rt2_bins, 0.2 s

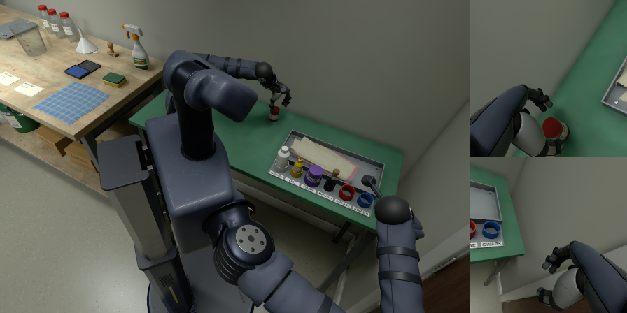R 509 -264 148, 0 0 -100, 100 -9 0, 32, tips 15 23 124, 24 70 125, 7 71 125, -10 40 66, -22 39 60. L 520 404 94, -1 0 -100, -97 -23 1, 58, tips 15 -10 124, 24 -83 125, 6 -83 125, -10 -40 66, -21 -39 60. Base. Camera -46 -420 867, 27 60 -75, 93 -37 3

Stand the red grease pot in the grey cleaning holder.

0 128 128 128 128 128 128 169 128 128 128 128 128 128 128 128 128 128 128 128 128 128 128 129 143 125 128 127 137 102 128 128 128 128 128 128 128 128 128 128 128 128 128 128 128 128 128 128
